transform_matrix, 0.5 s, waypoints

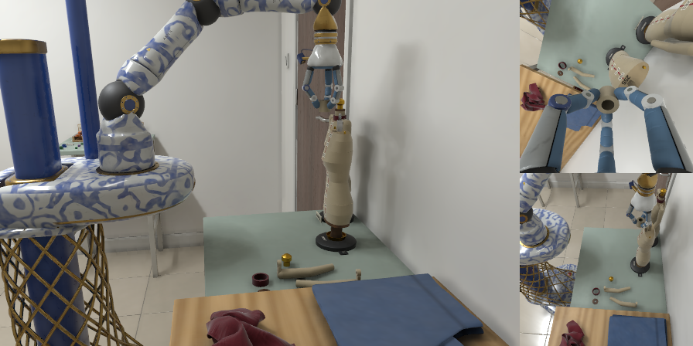R 583 -23 419, 0 0 -100, 100 1 0, 24, tips 0 -19 146, 19 11 146, -17 11 146. Base. Camera 260 -1120 533, 13 96 -26, 99 -14 -2
matrix: -0.007 1.000 0.002 0.583 1.000 0.007 -0.001 -0.023 -0.001 0.002 -1.000 0.419; gripper: 0.024; thumb: 0.000 -0.019 0.146; index: 0.019 0.011 0.146; middle: -0.017 0.011 0.146
base: 0.000 0.000 0.000

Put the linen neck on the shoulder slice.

matrix: -0.008 1.000 0.003 0.636 1.000 0.008 0.002 -0.002 0.002 0.003 -1.000 0.419; gripper: 0.010; thumb: 0.000 -0.007 0.141; index: 0.001 0.002 0.137; middle: 0.000 0.003 0.138
